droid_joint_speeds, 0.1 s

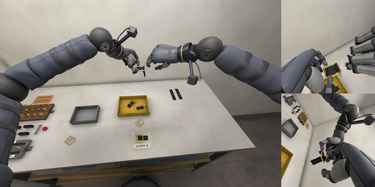R joints 84 49 -71 111 87 -40 -30, 563 -57 348, 57 26 -78, 4 94 34, 11, tips 15 28 124, 15 66 126, 6 44 74, -10 40 66, -21 40 59. L joints 88 33 -73 98 72 -65 68, 589 11 317, -9 -46 -88, -99 14 2, 21, tips 17 -21 107, 17 -70 108, 6 -44 66, -10 -42 59, -21 -41 53. Torso joints 768. Base. Head 0 46. Camera 130 -1 621, 69 0 -72, 0 -100 0

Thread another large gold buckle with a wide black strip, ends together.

[-0.50, 0.10, 0.13, 0.73, -2.23, 0.03, 0.89, 0.88, 0.000, 0.000, 0.000, 0.000, 0.000, 0.000, 0.000, 0.000, 0.000, 0.000, 0.000, 0.000, 0.000, 0.000, 0.000, 0.02, 0.00, 0.01, -0.01, 0.02, -0.02, 0.00, 0.83, 0.000, 0.000, 0.000, 0.000, 0.000, 0.000, 0.000, 0.000, 0.000, 0.000, 0.000, 0.000, 0.000, 0.000, 0.000, -0.012, 0.000, 0.000, 0.00, 0.00, 0.00]
